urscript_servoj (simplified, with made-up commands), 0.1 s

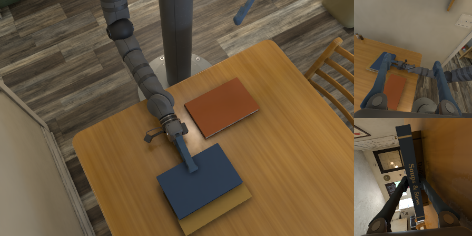R joints 17 4 -18 72 -26 -7 129, 737 -124 790, 97 20 -14, -14 -3 -99, 24. L joints 51 43 -30 140 -127 78 -6, 428 26 1182, 40 -83 -40, -90 -43 0, 124. Camera 994 -210 1806, -40 7 -91, 24 97 -3
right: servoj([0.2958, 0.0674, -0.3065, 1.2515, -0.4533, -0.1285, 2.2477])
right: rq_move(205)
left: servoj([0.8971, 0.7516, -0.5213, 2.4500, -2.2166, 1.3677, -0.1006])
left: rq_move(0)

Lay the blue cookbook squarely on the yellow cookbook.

right: servoj([0.3121, 0.0964, -0.3541, 1.2620, -0.3964, -0.1961, 2.2746])
right: rq_move(170)
